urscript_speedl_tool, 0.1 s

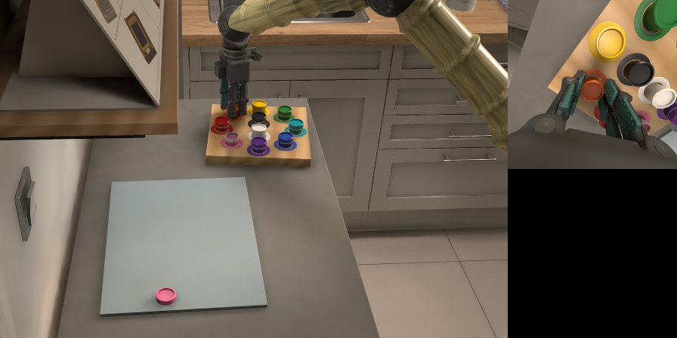R -23 916 1631, 0 100 2, 40 2 -92, 35. Camera 1833, 2 56 83, 100 -3 0

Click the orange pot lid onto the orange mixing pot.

speedl(in_tool([0.003, 0.000, -0.005, 0.00, 0.00, 0.00]), a=5)
rq_move(195)
